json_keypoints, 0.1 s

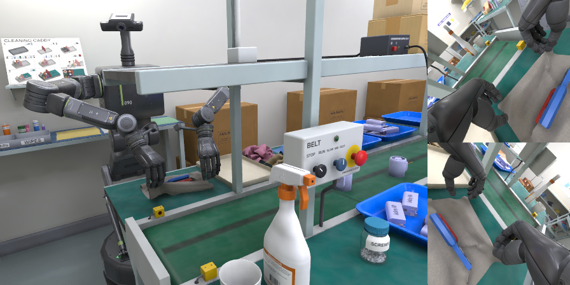R 557 -97 59, -1 0 -100, 92 40 -1, 0, tips 15 41 124, 21 55 125, 4 53 126, -13 49 122, -28 51 109. L 572 87 51, 0 0 -100, -92 39 0, 32, tips 15 -23 125, 21 -70 126, 4 -71 125, -12 -71 121, -28 -73 110. Base. Camera 1483 -398 461, -83 48 -27, 51 86 -5
{"right": {"points": [558.0, -96.8, 178.9, 547.5, -100.8, 59.0, 565.9, -92.9, 58.8], "thumb": [15.0, 41.1, 124.3], "index": [20.9, 55.4, 125.3], "middle": [3.9, 53.1, 125.6], "ring": [-12.6, 49.0, 122.0], "little": [-27.9, 51.2, 109.3]}, "left": {"points": [571.5, 87.0, 170.9, 547.4, 97.2, 50.9, 595.6, 76.9, 50.9], "thumb": [15.2, -23.1, 124.6], "index": [20.8, -70.3, 125.6], "middle": [4.0, -70.5, 125.5], "ring": [-12.1, -70.8, 121.4], "little": [-27.9, -73.0, 109.7]}, "base": [0.0, 0.0, 0.000]}

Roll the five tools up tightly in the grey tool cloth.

{"right": {"points": [557.8, -96.8, 179.0, 547.4, -100.8, 59.1, 565.8, -92.9, 58.9], "thumb": [15.3, 41.4, 124.2], "index": [20.9, 55.0, 125.1], "middle": [3.9, 52.9, 125.6], "ring": [-12.6, 49.4, 122.0], "little": [-27.9, 50.2, 109.3]}, "left": {"points": [578.7, 85.6, 165.8, 554.7, 95.9, 45.8, 603.2, 75.5, 45.9], "thumb": [15.3, -23.1, 124.4], "index": [20.8, -70.4, 125.6], "middle": [4.1, -70.7, 125.5], "ring": [-12.1, -71.3, 121.3], "little": [-27.7, -72.8, 109.6]}, "base": [0.0, -0.1, 0.000]}
